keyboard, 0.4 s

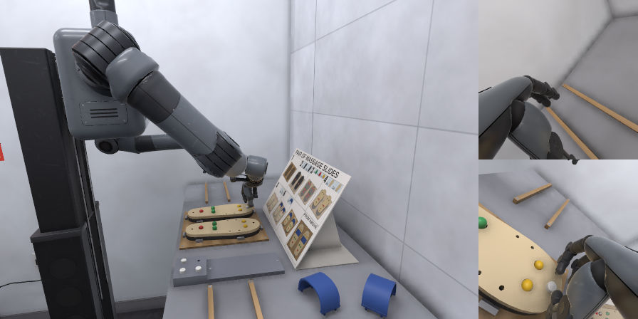R 24 432 1018, 0 100 3, -13 -3 99, 11, tips 17 27 108, 26 66 109, 6 44 75, -13 41 66. L -154 321 1217, -1 100 0, -22 0 -98, 96, tips 16 13 122, 29 -106 123, 6 -107 125, -13 -40 67. Base. Camera 479, -1 23 97, 100 3 0

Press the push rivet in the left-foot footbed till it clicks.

R> r1 x4 thumb 0 6 -1 index -1 -5 0
